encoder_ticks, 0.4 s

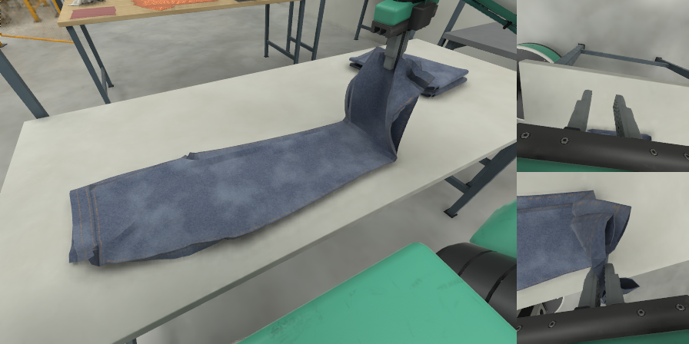R joints 144 73 -118 101 -83 116 22, 475 -530 1041, 0 -22 -98, 1 -98 22, 7. L joints 120 74 -101 122 104 -99 -41, 448 369 935, 5 0 -100, 100 1 5, 30. Torso joints 448. Base. Head -26 46. Camera 126 -36 1240, 63 -30 -72, -43 -90 0
3684,2877,703,3196,1100,3363,2299,7,3411,2893,904,3441,3233,919,1583,30,448,0,0,2048,1755,2569

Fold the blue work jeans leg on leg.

3677,2806,691,3278,1107,3360,2418,5,3411,2893,904,3441,3234,919,1583,30,448,0,0,2048,1755,2569
